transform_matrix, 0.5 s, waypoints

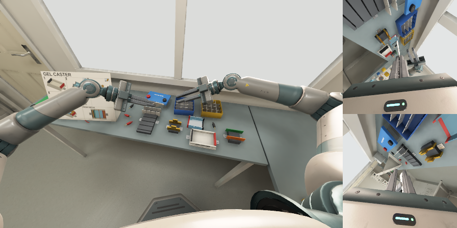R 604 -128 190, 26 84 -48, -88 0 -48, 18. L 564 14 208, 1 -89 -45, 77 -28 57, 1. Camera 134 -13 599, 66 -10 -74, -15 -99 0
right matrix: 0.401 -0.878 0.260 0.604 -0.550 -0.004 0.835 -0.128 -0.733 -0.478 -0.485 0.190; gripper: 0.018
left matrix: 0.633 0.775 0.005 0.564 0.350 -0.280 -0.894 0.014 -0.691 0.567 -0.448 0.208; gripper: 0.001

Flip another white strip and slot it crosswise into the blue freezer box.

right matrix: 0.639 -0.753 0.155 0.550 -0.197 0.034 0.980 -0.103 -0.744 -0.657 -0.127 0.220
left matrix: 0.698 0.712 -0.082 0.533 -0.009 -0.106 -0.994 0.003 -0.716 0.695 -0.067 0.236; gripper: 0.000
